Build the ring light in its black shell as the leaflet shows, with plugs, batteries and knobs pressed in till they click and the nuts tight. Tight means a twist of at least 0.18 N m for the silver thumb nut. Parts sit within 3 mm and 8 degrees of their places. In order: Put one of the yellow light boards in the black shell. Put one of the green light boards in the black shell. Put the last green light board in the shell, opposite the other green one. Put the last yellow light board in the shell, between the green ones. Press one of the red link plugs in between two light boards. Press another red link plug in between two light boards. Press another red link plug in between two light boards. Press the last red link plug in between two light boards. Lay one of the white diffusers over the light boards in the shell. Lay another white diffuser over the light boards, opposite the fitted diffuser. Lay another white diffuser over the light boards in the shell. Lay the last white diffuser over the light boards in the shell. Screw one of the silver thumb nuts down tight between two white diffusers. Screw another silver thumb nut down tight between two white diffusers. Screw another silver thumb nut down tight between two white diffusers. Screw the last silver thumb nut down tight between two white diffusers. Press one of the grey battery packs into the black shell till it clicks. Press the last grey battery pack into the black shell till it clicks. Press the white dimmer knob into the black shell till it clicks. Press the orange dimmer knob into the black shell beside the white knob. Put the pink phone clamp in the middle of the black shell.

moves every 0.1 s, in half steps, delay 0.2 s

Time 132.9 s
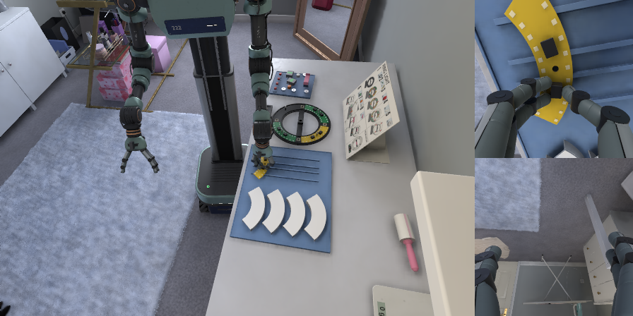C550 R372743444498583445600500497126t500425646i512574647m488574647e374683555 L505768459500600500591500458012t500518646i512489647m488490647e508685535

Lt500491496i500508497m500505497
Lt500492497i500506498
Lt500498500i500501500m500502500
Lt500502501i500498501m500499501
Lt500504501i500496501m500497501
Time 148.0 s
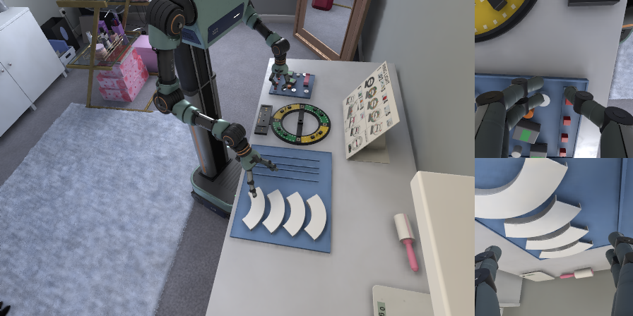C550 R505743420545583468558500581126t500425646i512574647m488574647e414683484 L535759597500600499401500516024t500521645i512480647m488480647e489656646

L488498527500476500500
L494498511500490500500
hold
hold
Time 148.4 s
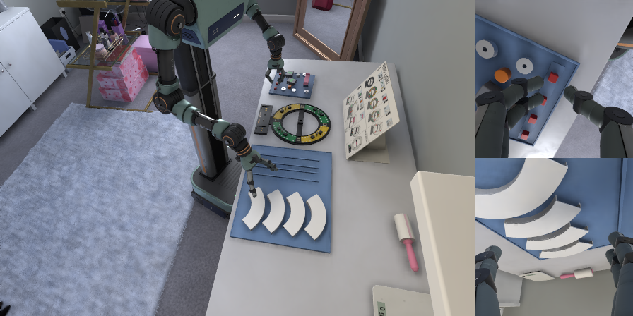C550 R505743420545583468558500581126t500425646i512574647m488574647e414683484 L532759606500600500400500490024t500521645i512480647m488480647e491650651

L497508501i500501500
L497518501t500497499i500503499m500503499
L498528499t500499500i500501500m500501500
L498534499
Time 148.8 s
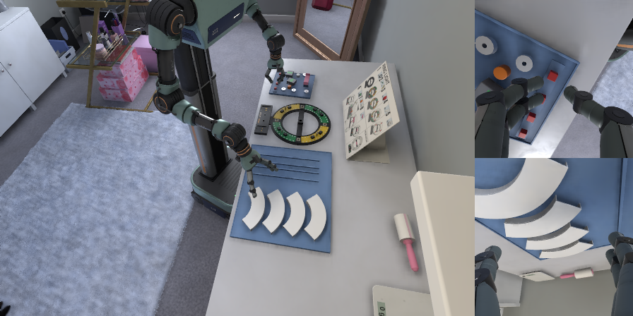C550 R505743420545583468558500581126t500425646i512574647m488574647e414683484 L532760606500600500401500490024t500521645i512480647m488480647e489652650

L498534499
L498528499
L498520499
L500512500
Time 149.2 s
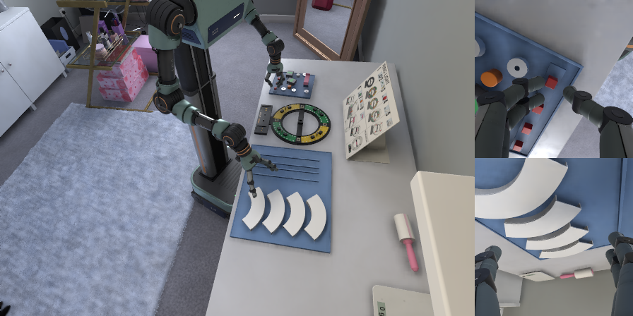C550 R505743420545583468558500581126t500425646i512574647m488574647e414683484 L532768606500600500401500490022t500520645i512481647m488481646e486657645

hold
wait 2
Lt500495500i500505500m500504500
hold
Lt500495500i500506500m500504500
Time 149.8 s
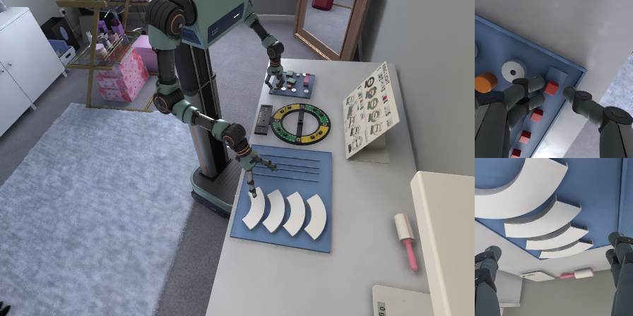C550 R505743420545583468558500581126t500425646i512574647m488574647e414683484 L532770606500600500401500490022t500520645i512481647m488481646e486659644

Lt500495500i500503499m500504500
Lt500495500i500501499m500504500
L497500501t500495500m500504500
Lt500495500m500504500
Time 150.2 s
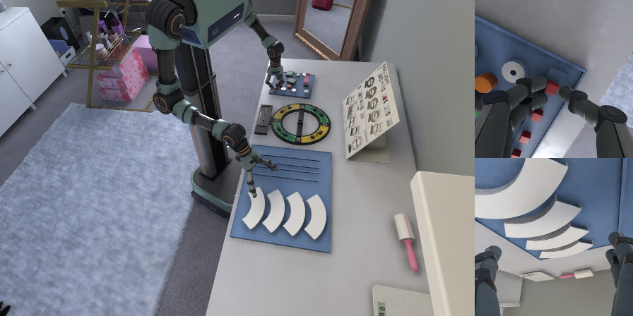C550 R505743420545583468558500581126t500425646i512574647m488574647e414683484 L532770606500600500401500490012t500514645i512484647m488485646e486659644

Lt500501500m500504501
Lt500501500i500501500m500504501
Lm500504501
Lt500499500m500503500
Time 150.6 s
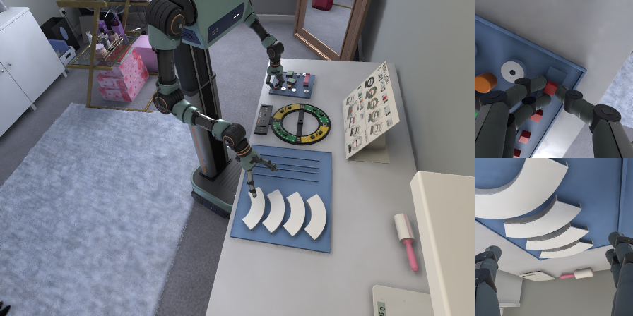C550 R505743420545583468558500581126t500425646i512574647m488574647e414683484 L532770606500600500401500490007t500511646i512483647m488490646e486659644

Lt500493497i500505498m500504498
Lt500488495i500510497m500507496
Lt500485493i500513495m500510495
Li500514495m500508496
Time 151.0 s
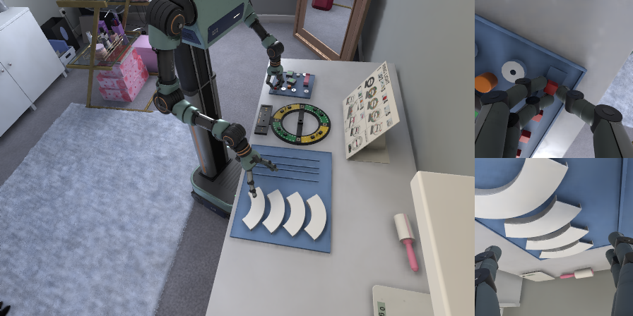C550 R505743420545583468558500581126t500425646i512574647m488574647e414683484 L532770606500600500401500490003t500509645i512483647m488494646e486659644

Li500515494m500505497
Lt500490495m500505497
L500496500
L500488500
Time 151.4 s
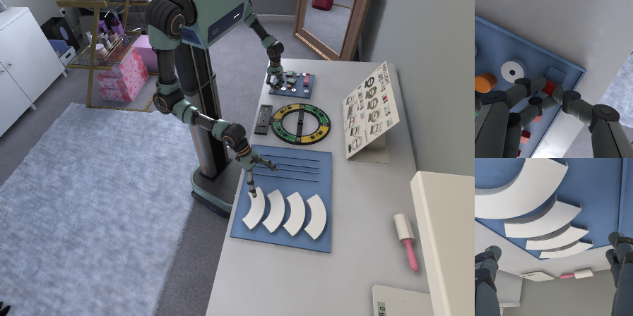C550 R505743420545583468558500581126t500425646i512574647m488574647e414683484 L532770606500600500401500490000t500506644i512483647m488498644e486659644

L501470498500498500500
L505448491500494500500
L522446468500480500500
L544460435500456500500
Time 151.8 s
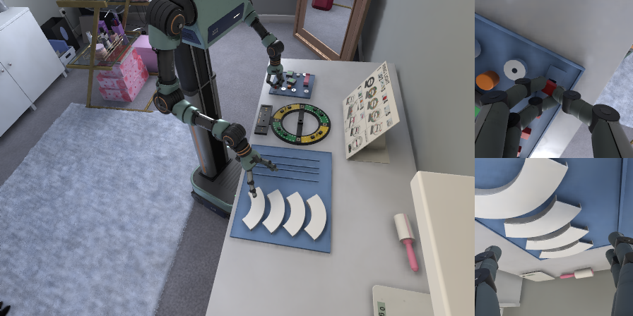C550 R505743420545583468558500581126t500425646i512574647m488574647e414683484 L532766606500600500401500489000t500507644i512483647m488498644e488655648

L563476409499438497500
L571490393499430497500
R498500499 L570498390501430498500
L572498387501428498500
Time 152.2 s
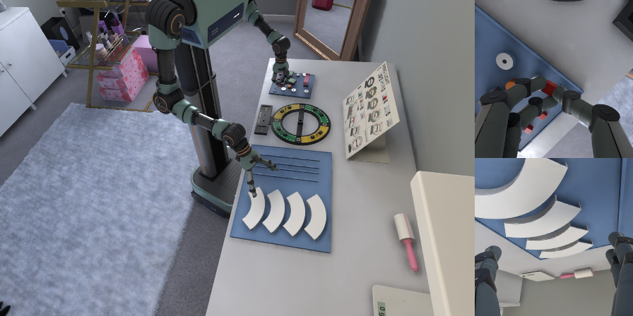C550 R505743420545583468558500581126t500425646i512574647m488574647e414683484 L542758591501600500410501455000t500507644i512483647m488498644e490666637

L572498391500430496500
L571500393500434496500
L570500395502436496500
L571498393502438496500
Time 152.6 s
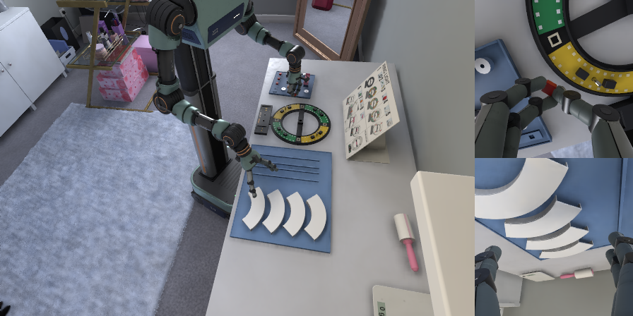C550 R505743420545583468558500581126t500425646i512574647m488574647e414683484 L556758570503600501441502420000t500507644i512483647m488498644e494679617

L572498391502440496500
L571498393502442496500
L565496401501448498500
L554496418501458498500
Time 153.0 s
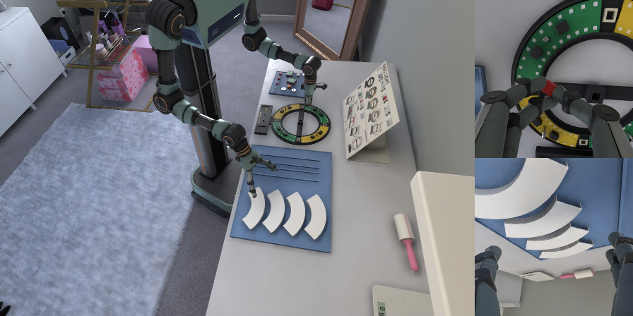C550 R505743420545583468558500581126t500425646i512574647m488574647e414683484 L574759543503600504489504401000t500507644i512483647m488498644e510685583

L542498439501470498500
L528498456499478497500
L517498477499488497500
hold
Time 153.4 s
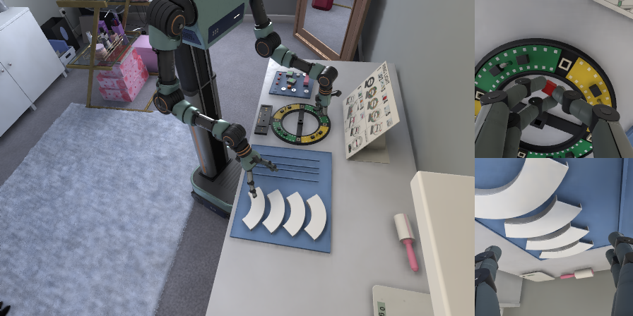C550 R505743420545583468558500581126t500425646i512574647m488574647e414683484 L585758527503600506516506401000t500507644i512483647m488498644e520681570

hold
L497498501
hold
L502504501500498500500
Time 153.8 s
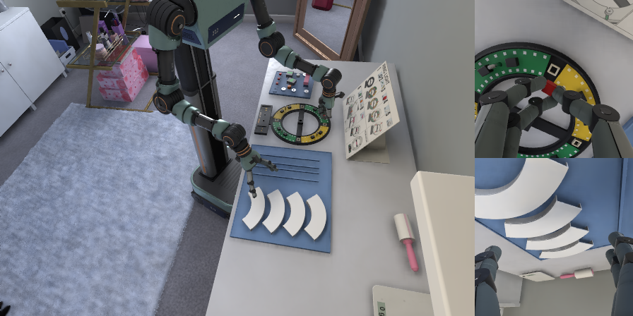C550 R505743420545583468558500581126t500425646i512574647m488574647e414683484 L587758524503600506521505402000t500507644i512483647m488498644e523680567

L509514500502494501500
L512528502502492501500t500491496i500516494m500505498
L511538501502492501500
L505538503
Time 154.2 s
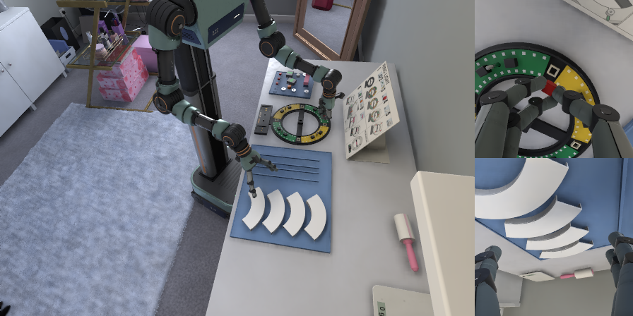C550 R505743420545583468558500581126t500425646i512574647m488574647e414683484 L588761524503600507524506403000t500507644i512483647m488498644e526678565

L501526503
L498516504
hold
hold
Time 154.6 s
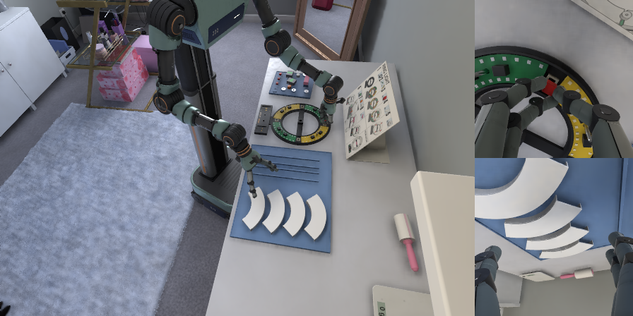C550 R505743420545583468558500581126t500425646i512574647m488574647e414683484 L589768524502600508526507404000t500507644i512484647m488499644e530676563

hold
hold
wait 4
L499500502502500501500
L499502502
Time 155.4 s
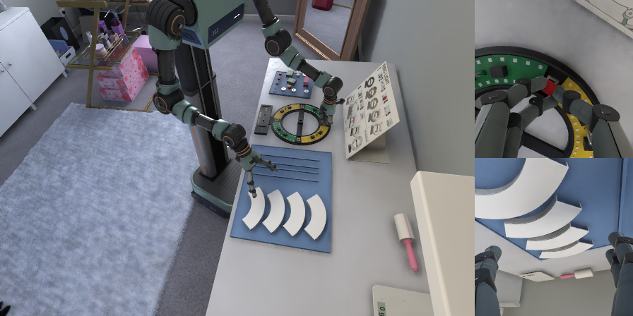C550 R505743420545583468558500581126t500425646i512574647m488574647e414683484 L589769524502600508526507404000t500507644i512484647m488499644e530676563

L500504500502500501500
L499506502
L499508502
L496510503
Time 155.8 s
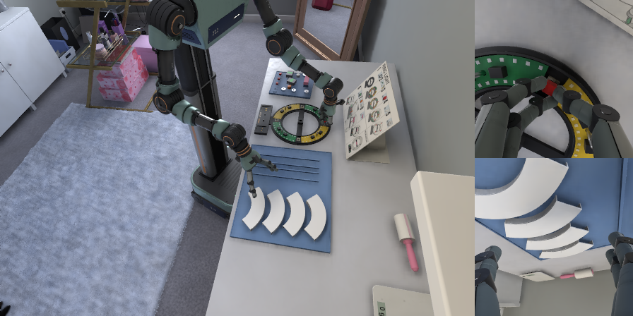C550 R505743420545583468558500581126t500425646i512574647m488574647e414683484 L589770524501600509526508404000t500507644i512484647m488499644e532675562

hold
hold
L498502504
L498498504
